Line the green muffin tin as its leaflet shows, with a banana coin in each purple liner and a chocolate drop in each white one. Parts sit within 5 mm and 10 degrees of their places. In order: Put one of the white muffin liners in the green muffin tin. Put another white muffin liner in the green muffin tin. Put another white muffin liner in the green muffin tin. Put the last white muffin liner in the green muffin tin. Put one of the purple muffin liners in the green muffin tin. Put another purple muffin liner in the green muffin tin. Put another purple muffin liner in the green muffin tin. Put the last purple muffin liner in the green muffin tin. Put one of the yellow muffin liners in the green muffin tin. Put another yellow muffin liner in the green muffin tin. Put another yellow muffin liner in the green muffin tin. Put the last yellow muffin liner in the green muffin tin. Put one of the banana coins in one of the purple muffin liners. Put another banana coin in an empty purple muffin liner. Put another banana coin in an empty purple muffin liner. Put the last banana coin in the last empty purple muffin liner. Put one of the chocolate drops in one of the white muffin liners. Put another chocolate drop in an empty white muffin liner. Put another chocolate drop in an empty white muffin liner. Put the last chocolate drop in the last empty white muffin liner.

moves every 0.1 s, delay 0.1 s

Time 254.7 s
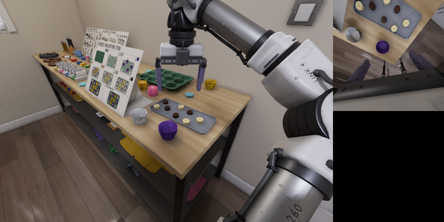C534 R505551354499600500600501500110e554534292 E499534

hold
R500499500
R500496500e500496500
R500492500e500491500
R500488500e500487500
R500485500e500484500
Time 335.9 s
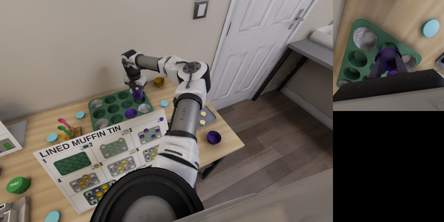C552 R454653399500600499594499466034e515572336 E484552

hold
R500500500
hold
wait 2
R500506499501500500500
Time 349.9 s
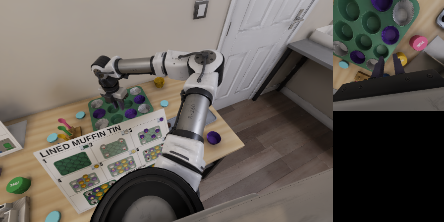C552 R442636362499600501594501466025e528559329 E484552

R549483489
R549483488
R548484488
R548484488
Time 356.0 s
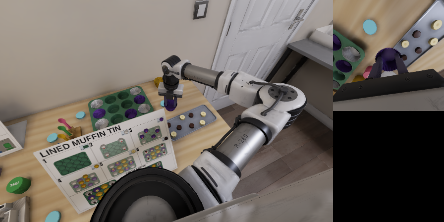C552 R495643374500600500599500485035e553568312 E484552

R450501521501493500500
R449500520501493501500
R449500519500493501500
R449501518500493500500
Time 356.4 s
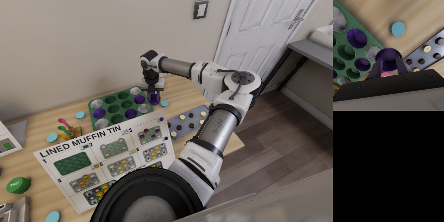C552 R473644384500600500600500496035e537571326 E484552

R449501517501493500500
R448500516501494500500
R447500515501494500500
R447500513501495500500
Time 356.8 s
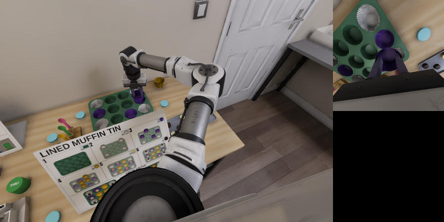C552 R453644391500600499600500505035e522572334 E484552

R447500512500496500500
R447501511500496501500
R447503509501497501500
R453508508501498500500
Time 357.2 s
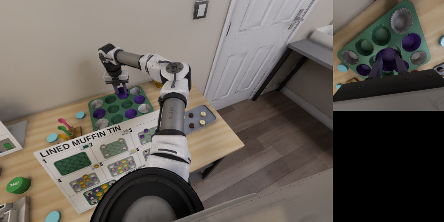C552 R427644397500600499599500512035e493575340 E484552

R460512506
R472515504
R483515503
R492510502
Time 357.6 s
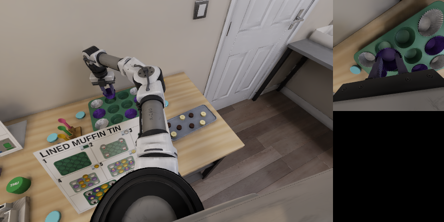C552 R412650399500600499599500514035e478580340 E484552

R495506500
hold
hold
hold
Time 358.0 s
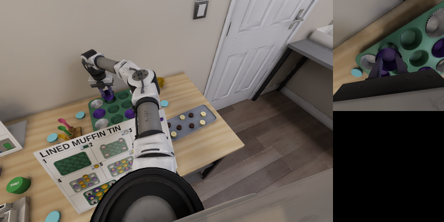C552 R410652399500600500599500514035e476581339 E484552

hold
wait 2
Re499490500
Re497481500
R500500500e493481499
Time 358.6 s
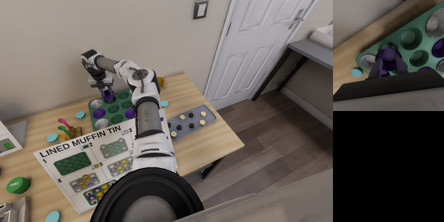C552 R410652399500600500599500514035e476578339 E484552

Re491478498
Re492479497
Re493484497
R500500500
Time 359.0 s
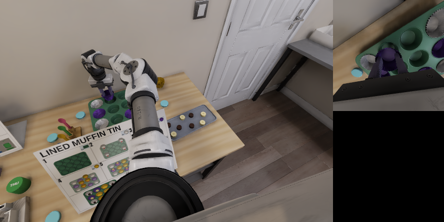C552 R410652399500600500599500514035e472569338 E484552

hold
hold
hold
R501506500
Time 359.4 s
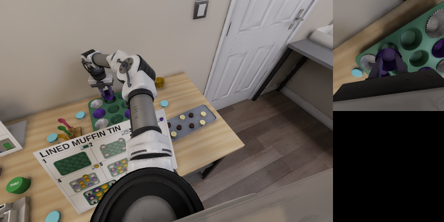C552 R410652399500600500599500514035e472569338 E484552

R501513500
R500519500
R500520500
R500518500
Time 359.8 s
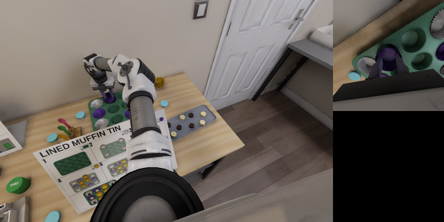C552 R410659399500600500599500514035e471573338 E484552

R500513501
R499508500
R500505500
R500502500
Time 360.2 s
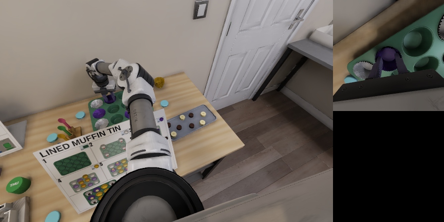C552 R410664399500600500599500514035e470576338 E484552

hold
R500500500500500500491
hold
R500501500
hold
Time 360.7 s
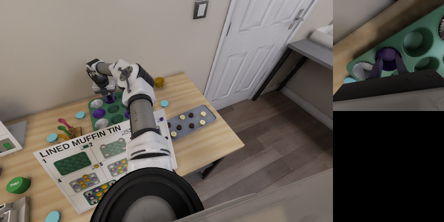C552 R410664399500600500599500514026e470576338 E484552

hold
hold
R500494500
R500489500
R500484500
